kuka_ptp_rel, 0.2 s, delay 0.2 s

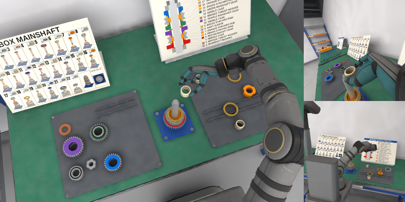R joints 49 47 33 75 42 85 -47, 495 -24 224, -46 73 -51, 83 56 7, 17, tips 14 18 105, 13 58 105, 5 37 53. Torso joints 508. Base. Camera 151 165 983, 41 -9 -91, -31 -95 -5

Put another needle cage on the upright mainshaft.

PTP_REL {A1 0.14, A2 -0.49, A3 0.32, A4 1.84, A5 1.07, A6 -0.99, A7 0.14}
GRIP(1.8)
